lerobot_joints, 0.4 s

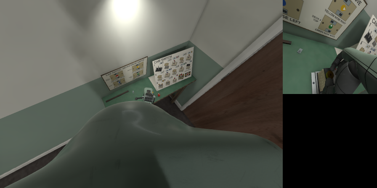R joints 24 -8 102 4 -55 -5, 501 -157 71, 3 0 -100, 94 -34 3, 13, tips 22 34 128, 23 79 130, 8 52 89, -13 48 79. Torso joints 805. Camera 91 -14 965, 44 -10 -89, -22 -98 0
{"j1.pos": 24.3, "j2.pos": -8.4, "j3.pos": 102.2, "j4.pos": 3.5, "j5.pos": -55.4, "j6.pos": -5.1, "grip.pos": 11, "thumb_x.pos": 22.1, "thumb_y.pos": 33.8, "thumb_z.pos": 128.2, "index_x.pos": 23.2, "index_y.pos": 78.9, "index_z.pos": 130.5, "middle_x.pos": 8.3, "middle_y.pos": 52.0, "middle_z.pos": 88.6, "ring_x.pos": -13.3, "ring_y.pos": 48.1, "ring_z.pos": 79.1, "t1.pos": 804.9}

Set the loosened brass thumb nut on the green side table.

{"j1.pos": 15.4, "j2.pos": -8.3, "j3.pos": 102.3, "j4.pos": -18.3, "j5.pos": -59.6, "j6.pos": 30.5, "grip.pos": 11, "thumb_x.pos": 22.2, "thumb_y.pos": 33.4, "thumb_z.pos": 128.2, "index_x.pos": 22.8, "index_y.pos": 78.3, "index_z.pos": 130.3, "middle_x.pos": 8.3, "middle_y.pos": 52.1, "middle_z.pos": 89.5, "ring_x.pos": -13.3, "ring_y.pos": 48.1, "ring_z.pos": 79.3, "t1.pos": 804.9}
